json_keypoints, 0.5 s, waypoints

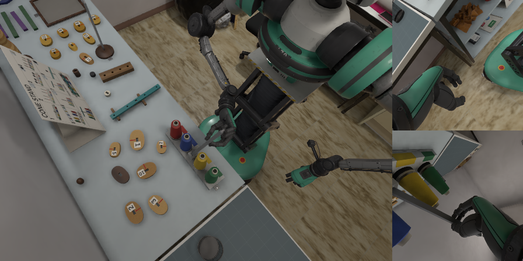R 417 48 968, 98 6 16, -4 99 -13, 8, tips 15 33 125, 24 56 125, 7 57 125, -10 43 56, -22 41 51. L 118 364 716, -33 8 -94, -91 24 33, 30, tips 15 -24 124, 24 -69 125, 7 -69 126, -10 -40 66, -22 -39 59. Base. Camera 681 206 1698, -31 -28 -91, -78 62 7
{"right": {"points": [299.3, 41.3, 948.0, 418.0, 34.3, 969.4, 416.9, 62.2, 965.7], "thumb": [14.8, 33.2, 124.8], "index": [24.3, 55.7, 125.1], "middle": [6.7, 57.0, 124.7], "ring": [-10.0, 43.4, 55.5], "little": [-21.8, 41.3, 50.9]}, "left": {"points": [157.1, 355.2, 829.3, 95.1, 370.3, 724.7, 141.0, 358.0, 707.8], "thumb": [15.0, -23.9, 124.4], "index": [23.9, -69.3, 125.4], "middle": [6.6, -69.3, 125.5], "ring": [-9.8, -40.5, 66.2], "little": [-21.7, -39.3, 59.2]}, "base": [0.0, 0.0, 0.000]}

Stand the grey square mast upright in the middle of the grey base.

{"right": {"points": [328.5, 13.6, 965.8, 448.7, 6.6, 967.4, 448.2, 26.6, 968.1], "thumb": [17.7, 49.3, 119.8], "index": [22.2, 47.1, 121.8], "middle": [6.0, 49.4, 121.1], "ring": [-10.1, 42.8, 55.6], "little": [-21.1, 40.5, 51.7]}, "left": {"points": [157.1, 355.1, 829.4, 94.9, 370.3, 724.8, 141.1, 357.9, 707.8], "thumb": [14.8, -24.0, 124.4], "middle": [6.6, -69.4, 125.5], "ring": [-9.8, -40.5, 65.9], "little": [-21.5, -39.3, 59.3]}, "base": [0.0, 0.1, 0.000]}
